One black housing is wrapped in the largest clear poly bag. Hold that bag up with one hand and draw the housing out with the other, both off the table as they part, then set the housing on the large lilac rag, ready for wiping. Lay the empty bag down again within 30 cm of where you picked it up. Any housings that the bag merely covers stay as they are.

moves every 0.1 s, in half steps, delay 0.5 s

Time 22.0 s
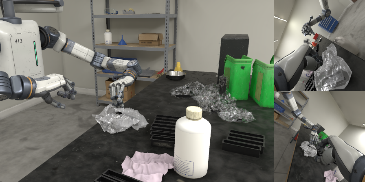C517 R442564431535582545550443565025t515527624i523566626m506567626r490540566l478539560e360567407 L479585477502583444558544568000t513459624i522450626m505454625r488453622l472412610e450555566

hold
hold
hold
hold
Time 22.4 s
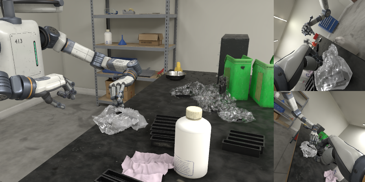C517 R442564431535582545550443565025t515527624i523566626m506567626r490540566l478539560e360567407 L479585477502583444558544568000t513459624i522450626m505454625r488453622l472412610e450555566

hold
hold
hold
hold
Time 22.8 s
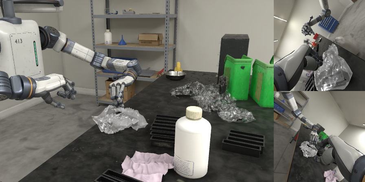C517 R442564431535582545550443565025t515527624i523566626m506567626r490540566l478539560e360567407 L479585477502583444558544568000t513459624i522450626m505454625r488453622l472412610e450555566

hold
hold
hold
hold
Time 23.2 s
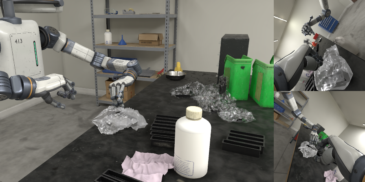C517 R442564431535582545550443565025t515527624i523566626m506567626r490540566l478539560e360567407 L479585477502583444558544568000t513459624i522450626m505454625r488453622l472412610e450555566

hold
hold
hold
hold
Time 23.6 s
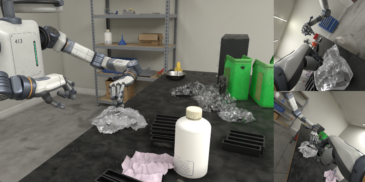C517 R442564431535582545550443565025t515527624i523566626m506567626r490540566l478539560e360567407 L479585477502583444558544568000t513459624i522450626m505454625r488453622l472412610e450555566

hold
hold
hold
hold
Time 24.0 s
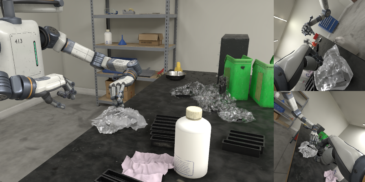C517 R442564431535582545550443565025t515527624i523566626m506567626r490540566l478539560e360567407 L479585477502583444558544568000t513459624i522450626m505454625r488453622l472412610e450555566

hold
hold
hold
hold
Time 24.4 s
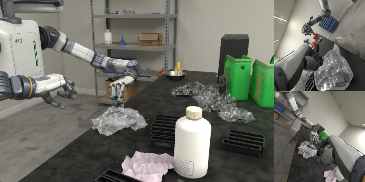C517 R442564431535582545550443565025t515527624i523566626m506567626r490540566l478539560e360567407 L479585477502583444558544568000t513459624i522450626m505454625r488453622l472412610e450555566

R506506508 L502500501t506468483i496522489
R513514516 L502500501498500499500t505472486i497520491m500507496
R522522529500502500500 L503500503497502500500t505474487i497518491m499506496
R529528537 L503500503496502502500t504476489i497517492m499506497
R533534541500504500500 L505500504496502502500t504477490i498516493m499506497l500498500
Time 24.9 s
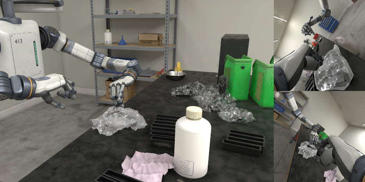C517 R442564431535582545550443565025t515527624i523566626m506567626r490540566l478539560e360567407 L479585477502583444558544568000t513459624i522450626m505454625r488453622l472412610e450555566

R533534541 L502502504494502500500t505479491m501505497
R532534540500504500500 L503500503494502500500t505480491i499516493
R533532538500504500500 L505500504496502502500l500501500
R532532540500504500500 L505498504496502502500t506480492
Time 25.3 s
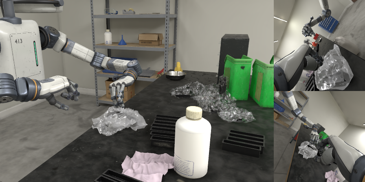C517 R445566434536582545551443564025t515527624i523566626m506567626r490540566l478539560e361569409 L480585477502582443559545567000t513459624i522450626m506454625r488453622l472412610e450555566

R533534541500504500500 L503500503496500502500t505481492
R533534541500504500500 L503500503496502502500m500505497l500501500
R532532540500504500500 L505500504496502502500
R532532540 L505500504494502500500l500501500
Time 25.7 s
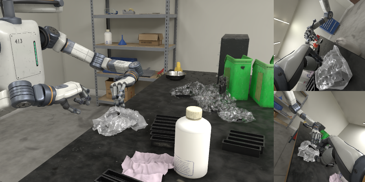C517 R452574443537582544552443563025t515527624i523566626m506567626r490540566l478539560e365573413 L480585478500580440559548565000t511459624i519449626m504453625r488453622l472411609e450556566

R532532540500504500500 L503502503i499515494
R525524529 L503500503497500500500l500501500
R516516521
R508508509
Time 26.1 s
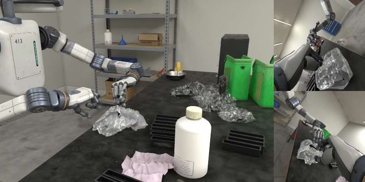C517 R459581452538582543554443562025t515527624i523566626m506567626r490540566l478539560e369577418 L481585479498578438560551562000t512459624i521449626m504453625r488453622l472413609e450556565

L500502500l500501500
hold
hold
hold
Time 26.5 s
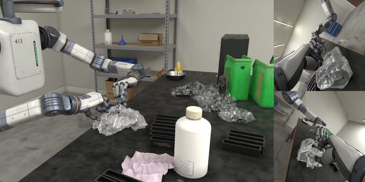C517 R466588460539582543555443560025t515527624i523566626m506567626r490540566l478539560e373579424 L482584479498576435560553560000t513459624i522450626m503454624r488453622l472414609e450557564

R499500502t500501500i500498500m500498500 Ll500501500
R505502507499502502500t500503499i500497499m500498499
R511502515499504502500t501509498i500495499m500495498r500501498l500500498
R521500525499506502500t500502500i500498500m500498500r500501500l501500500
R527500533497506503500t501507498i500496499m500496499r500500498l501500499
R528504534497506503500t499499501i500500501m500499501r500500501l500500501
